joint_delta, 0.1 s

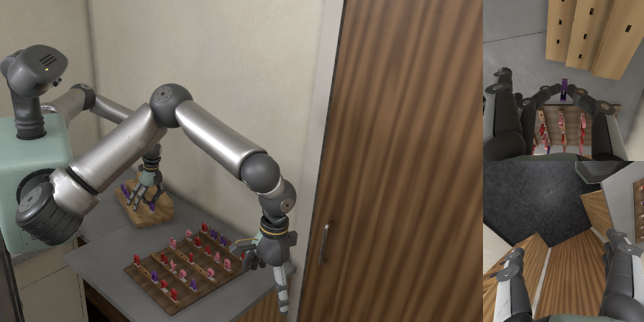R joints 128 -11 112 97 72 35 95, 501 -451 1297, 0 0 -100, 0 100 0, 126, tips 0 -75 145, 23 74 147, 0 74 147, -23 74 147. L joints 89 70 -114 99 -68 -2 -50, 435 446 996, -6 -2 -100, 98 21 -7, 5, tips 0 13 144, 23 -85 143, 0 -10 146, -23 -78 145. Torso joints 929. Base. Camera 101 -1130 2006, 38 81 -45, 92 -40 5

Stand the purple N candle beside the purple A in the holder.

R500500500499500500500500 L497544497459502512405495t500492497i500500500m500512494r500500500 B500500500
